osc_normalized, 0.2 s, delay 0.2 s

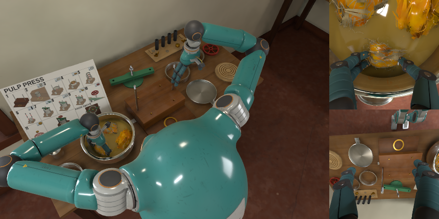R 331 -287 304, 0 0 -100, 0 100 0, 126, tips 0 -75 146, 12 74 147, -12 74 147. L 363 175 73, 1 0 -100, -96 -26 -1, 64, tips 0 41 145, 12 -40 146, -12 -41 146. Base. Camera -184 240 1104, 44 -35 -83, -59 -80 2

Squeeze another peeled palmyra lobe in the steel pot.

[0.000, 0.000, 0.000, 0.000, 0.000, 0.000, -1.00, 0.000, 0.000, 0.000, 0.000, 0.000, 0.000, 0.000, 0.000, 0.000, 0.005, 0.003, -0.128, 0.000, 0.000, 0.000, 0.04, 0.000, 0.000, 0.000, 0.000, 0.000, 0.000, 0.000, -0.003, 0.008, 0.000, 0.000, 0.000]
